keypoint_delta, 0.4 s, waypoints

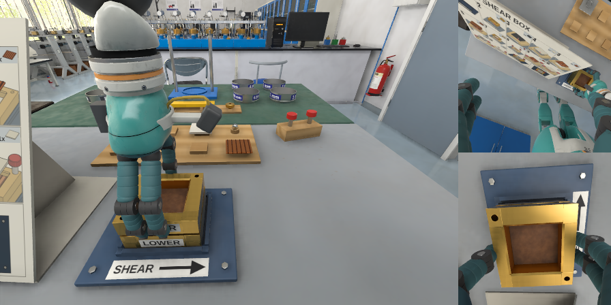R -91 197 194, 0 100 0, 3 0 -100, 83, tips 0 -50 145, 12 50 147, -12 50 147. L -353 -167 183, 0 100 0, 91 0 42, 126, tips 0 75 145, 12 -74 147, -12 -74 147. Base. Head -25 33. Camera 258, 0 54 84, 100 0 0

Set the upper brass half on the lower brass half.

R500504500500501486500501513t500504500i500497500m500497500 L500500499
